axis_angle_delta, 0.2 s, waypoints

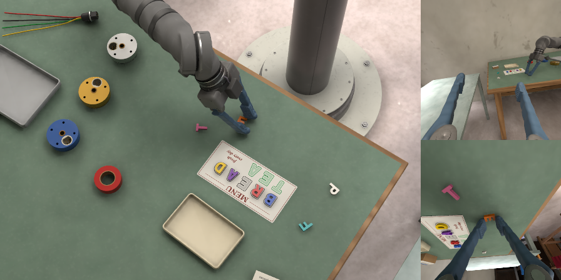R 395 -377 838, 31 32 -90, -71 70 0, 23. L 415 105 1029, 56 -83 -7, -80 -51 -32, 124. Camera 1026 -619 2265, -39 10 -91, 33 94 -4

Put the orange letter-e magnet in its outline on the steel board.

right position: 0.1 -0.1 0.6; rotation: 0.00 0.00 1.00 1.5; gripper: 1.3
left position: 0.0 0.0 0.0
